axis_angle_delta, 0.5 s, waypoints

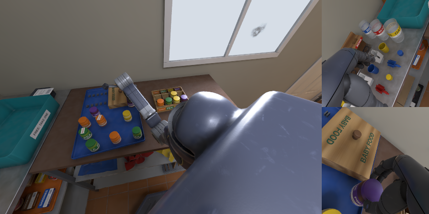R 567 -423 134, 0 0 -100, 67 -74 1, 41, tips 15 18 125, 24 73 125, 6 74 125, -10 40 59, -21 40 54. L 429 356 346, 0 0 -100, -99 -15 0, 96, tips 15 12 123, 21 -106 124, 4 -106 125, -13 -107 122, -28 -104 102. Base. Head -56 47. Camera 78 -65 662, 38 -56 -73, -83 -56 0

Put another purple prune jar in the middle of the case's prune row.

right position: -6.1 -8.3 3.7; rotation: 0.03 0.01 -1.00 12.7; gripper: 2.6; thumb: 0.1 1.8 -0.3; index: -0.1 -0.9 -0.2; middle: 0.0 -0.9 -0.2; ring: 0.0 0.1 -0.3; little: 0.0 0.1 -0.2
left position: 0.0 0.0 0.0; rotation: 0.26 0.96 -0.04 0.1
base: 0.0 0.0 0.0
